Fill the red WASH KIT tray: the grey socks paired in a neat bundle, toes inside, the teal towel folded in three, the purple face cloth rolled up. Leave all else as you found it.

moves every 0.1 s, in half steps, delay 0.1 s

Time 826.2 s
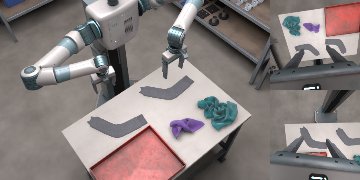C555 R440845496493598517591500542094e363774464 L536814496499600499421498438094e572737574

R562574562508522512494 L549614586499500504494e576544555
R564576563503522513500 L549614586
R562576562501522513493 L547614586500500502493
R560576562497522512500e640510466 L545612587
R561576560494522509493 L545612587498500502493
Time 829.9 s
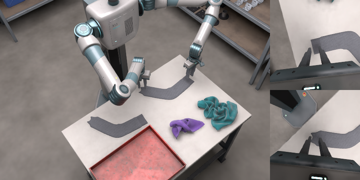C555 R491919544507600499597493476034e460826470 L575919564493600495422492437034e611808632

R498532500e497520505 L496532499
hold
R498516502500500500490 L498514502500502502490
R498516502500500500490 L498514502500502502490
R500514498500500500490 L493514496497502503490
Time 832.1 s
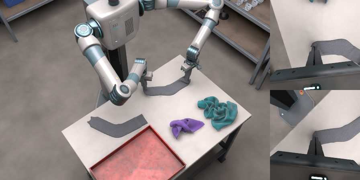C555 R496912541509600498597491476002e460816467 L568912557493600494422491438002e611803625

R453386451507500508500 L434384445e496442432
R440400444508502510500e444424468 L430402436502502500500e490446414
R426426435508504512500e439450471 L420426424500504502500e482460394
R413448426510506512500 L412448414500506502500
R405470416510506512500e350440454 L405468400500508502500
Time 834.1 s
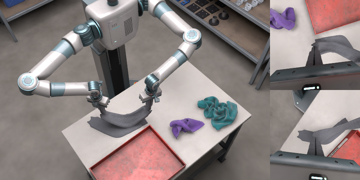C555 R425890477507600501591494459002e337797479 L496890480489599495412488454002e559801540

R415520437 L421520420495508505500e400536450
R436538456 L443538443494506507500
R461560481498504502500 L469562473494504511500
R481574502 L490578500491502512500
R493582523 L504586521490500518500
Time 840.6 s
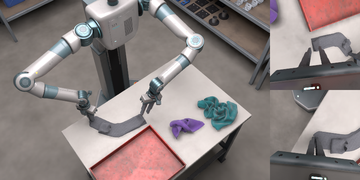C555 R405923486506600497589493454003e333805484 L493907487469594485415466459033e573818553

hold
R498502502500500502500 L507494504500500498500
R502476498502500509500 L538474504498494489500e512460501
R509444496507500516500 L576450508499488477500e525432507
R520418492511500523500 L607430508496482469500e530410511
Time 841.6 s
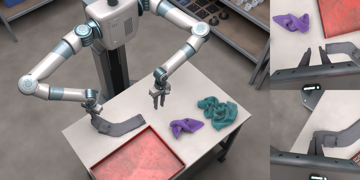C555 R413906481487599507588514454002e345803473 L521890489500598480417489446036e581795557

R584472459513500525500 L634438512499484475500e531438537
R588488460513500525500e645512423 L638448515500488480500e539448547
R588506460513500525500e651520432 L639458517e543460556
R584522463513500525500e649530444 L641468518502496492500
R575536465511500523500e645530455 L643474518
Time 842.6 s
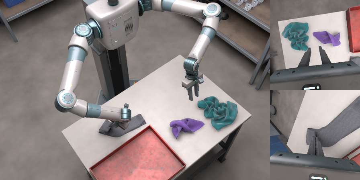C555 R440914467457587523577549460002e395812454 L576876494514597482420500440036e598785582

R513498495 L647482519e525506548
R511484494 L639480517502500500500e518502539
R518462492498500498500 L601484513
R521442490499500496504 L560490509500500500500
R509436498494500489500
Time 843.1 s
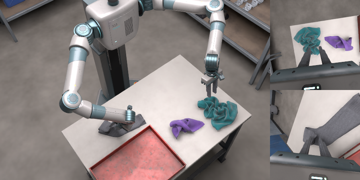C555 R443910465456587523577550460037e398811453 L600874497513598483420500440036e602785590

R486442509490500479504
R461456520484500470500
R442468531480500461504
R433474537477500456500
R430478540477500456505
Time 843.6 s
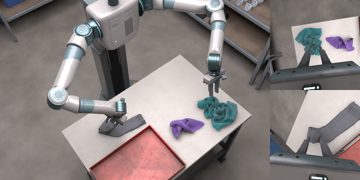C555 R437902468474596513585529456045e375804457 L601873497513598483420500440036e602785590

R430480540477500454500
R434480539479500457500
R453484531484500468500
hold
R490494510
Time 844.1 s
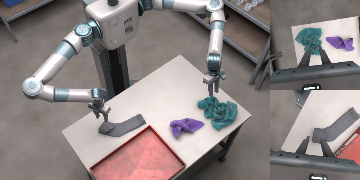C555 R425899474499600500589500454050e346803472 L601873497513598483420500439036e602785590

hold
hold
hold
R504532501496502491496
R509566496491502484495
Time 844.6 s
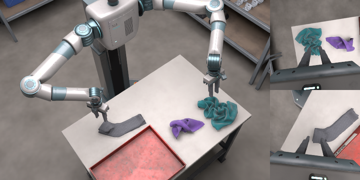C555 R425899475501600500589499454050e345803473 L601873497513598483420500440036e602785590

R509588494488502479500
R509588496490502481500e502524500
R506578499493500486500
R504568501
R502558502
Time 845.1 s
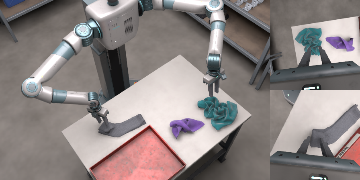C555 R427916473512599494588487453045e345807474 L601873497513598483420500439036e602785590

R502550502
R500536502
R500522502
hold
hold
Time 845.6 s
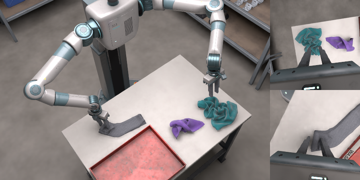C555 R427923473512599493588486454045e347810472 L601873497513598483420500440036e602785590

R500506502500500500460 L500500502
R500506502500500500460
R500506502500500500460
hold
hold
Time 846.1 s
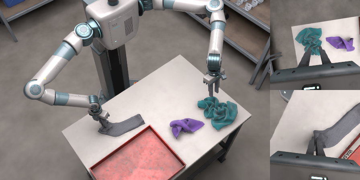C555 R427922473514599493587485454008e347810473 L601874497513598483420500439036e602785590

hold
R497496503504498509500
R501472504511494523500
R509452504516488532500
R518438502516482538500e585482445
R526438503515474536500e596478443
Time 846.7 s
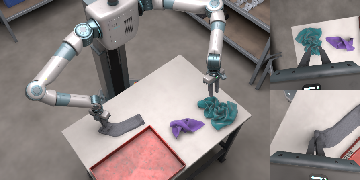C555 R428919473503600498590496457007e353809468 L601873497513598483420500439036e602785590

R532446503511466533500
R536458504508462528500
R540466502505458524500
R543474501504456521500
R545480499504454521500
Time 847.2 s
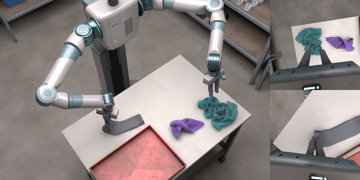C555 R435910473483599503596517479007e372806459 L601873497513598483420500439036e602785590

R545486501502454521500
R545492501500454520500
R545498501500454520500
R545504501498454520500
R545508499498454520500e617506486
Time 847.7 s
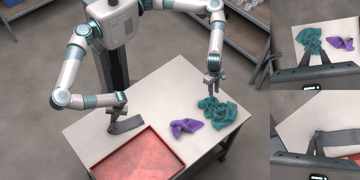C555 R443908473469595496595531509007e393807454 L601874497513598483420500439036e602785590

R545516501495454522500e617512490
R543526499493456523500e624516496
R539540500490458527500
R533538501491466523510
R524526503
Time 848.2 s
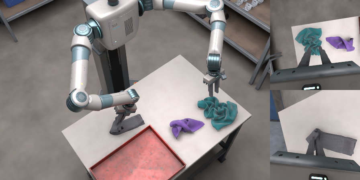C555 R452913473458589482582546534010e416810453 L601874497513598483420500439036e602785590

R518506504496490507516
R511492506
R512474509
R522450513500500498500
R519436508504500493506
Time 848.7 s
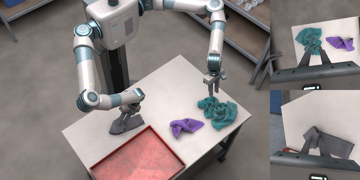C555 R455913473455586478578550538033e422810454 L601873497513598483420500439036e602785590

R506432499508500483500
R484442486514500474507
R467454473518500465500
R454464466521500458507
R451468461522500456500
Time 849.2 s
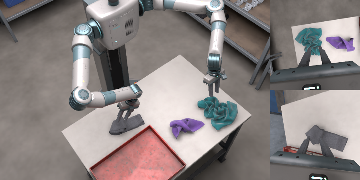C555 R455902471468593484584536541053e402802452 L601874497513598483420500439036e602785590

R449470461522500454507
R449470461522500454500
R458474467517500461500
R472482480510500473500
hold
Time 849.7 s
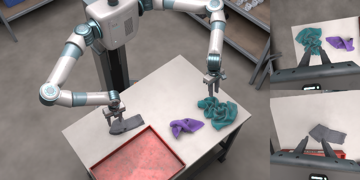C555 R445897464497600498590504544060e366799460 L601873497513598483420500439036e602785590

R497494497
hold
hold
hold
hold
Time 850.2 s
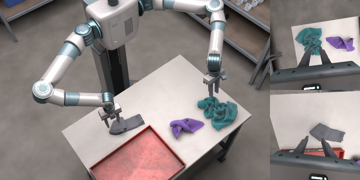C555 R444896463500600500590500544060e364799462 L601874497513598483420500440036e602785590

R489536504504508491493e488514508
R479572502508514483490e468526518
R473596502510518480500
R475598501508516479500
R483588503
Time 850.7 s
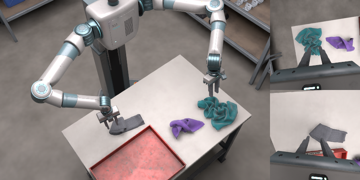C555 R442906463508600503592491538050e359803464 L601873497513598483420500440036e602785590

R491576502502506492500
R498566502
R500556502
R500542502
R500524502
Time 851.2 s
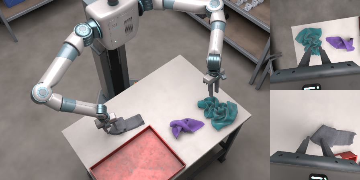C555 R440921463513599505593486535050e360809464 L601874497513598483420500439036e602785590

R500512502
R498506502500500500500
R498506502500500500460
R498506502500500502460
R498508502500500502460
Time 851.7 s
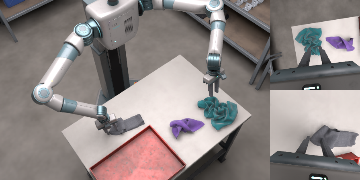C555 R440922463514599505593485535035e360809465 L601873497513598483420500440036e602785590

R495506503500500502490
R495508503500500502494
R495508503500500502494
hold
hold
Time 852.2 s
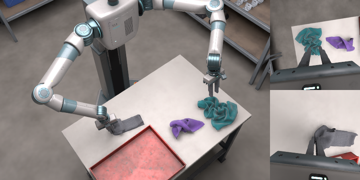C555 R441922463514599505593485535008e360809465 L601873497513598483420500439036e602785590

hold
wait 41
R497492505498500510500
R503462507493500521500e541486478
R512436509489500532500e569476466
R524416511486500538500e595468457
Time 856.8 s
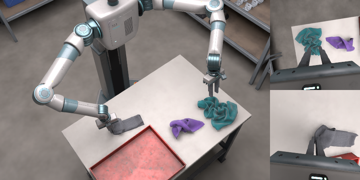C555 R441919463506600503594493535007e363808462 L601874497513598483420500439036e602785590

R539414517485500540500e617464451
R554422524486500538500
R568438527486500536500
R577456531487500534500
R583476532487500534500
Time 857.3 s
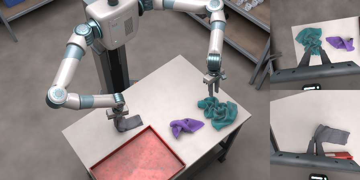C555 R452905467482598493592519534007e389802454 L601873497513598483420500439036e602785590

R587496535487500532500
R583516534489500532500
R575532532489500530500
R564546526490500529500
R551556521490500527500
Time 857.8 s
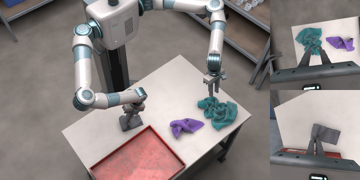C555 R467908473461591486585541532007e423807453 L601874497513598483420500439036e602785590

R535550516492500521510
R522532511
R515510507497500503516
R511494506
R515474507
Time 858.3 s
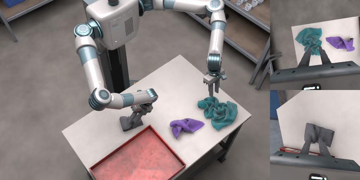C555 R473914475453587483581550530033e437813457 L601874497513598483420500439036e602785590

R522450511
R521434508502498492510
R507430506506498483500e461446483
R488436497510500471513
R467446491514500464500
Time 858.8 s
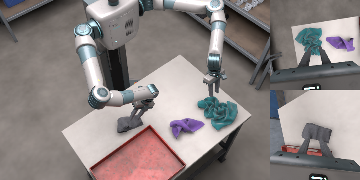C555 R476903476460590484584543532056e432805455 L602874497513598483420500439036e602785591

R456454487517500459512
R452458484518500455500
R452462486518500453512
R452462484519500451500
R460466487515500460500
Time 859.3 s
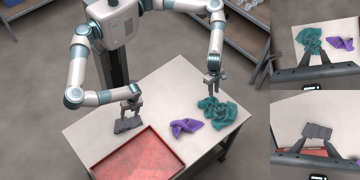C555 R467895473488599496593512535080e398800452 L601873497513598483420500440036e602785591

R473476492510502473500
hold
hold
hold
hold
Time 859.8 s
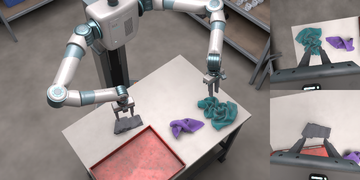C555 R464892471500600500594500535080e384800455 L601874497513598483420500439036e602785590

hold
hold
hold
hold
R471528502502508492489
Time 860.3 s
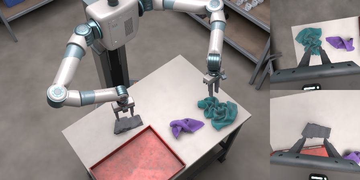C555 R464892471500600500594500534080e384800455 L601873497513598483420500440036e602785590

R445556500503516486477
R422578502504520482500e394540537
R420584501504522480500e395534541
R433582500503518484500
R451580500503514486500
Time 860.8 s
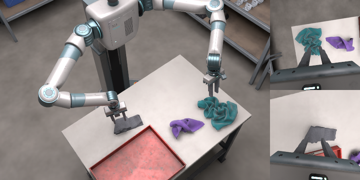C555 R451906471510599502597490523057e367806461 L601873497513598483420500439036e602785590

R471574500
R485570501
R493564503
R497558503
R499544504500500500497
